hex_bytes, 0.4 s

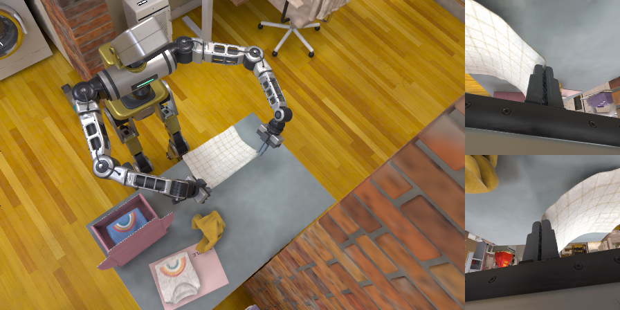R 18 1428 497, 51 81 27, -63 14 76, 1. L 242 1434 682, -35 82 -45, 63 -15 -76, 3. Base. Camera 1546, 8 90 42, 100 -8 0

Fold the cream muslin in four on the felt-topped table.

8007F4802800800800FFF805813800800800800F32800800800
